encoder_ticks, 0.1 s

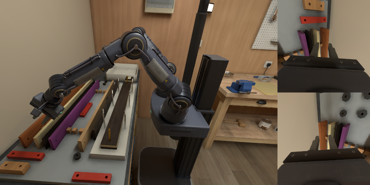R joints -6 44 -32 72 32 30 45, 695 -339 190, 61 5 -79, -79 -8 -61, 31. L joints -6 44 -31 73 30 29 46, 695 332 190, 61 -5 -79, 78 -8 62, 31. Torso joints 585. Base. Camera 254 778 590, 2 -88 -47, -100 -4 4
1978,2550,1678,2870,2412,2387,2562,31,1979,2545,1695,2878,2390,2374,2574,31,585,0,0,2048

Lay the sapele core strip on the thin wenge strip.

1904,2723,1511,2690,2348,2466,2800,31,1900,2717,1525,2701,2331,2452,2807,31,585,0,0,2048
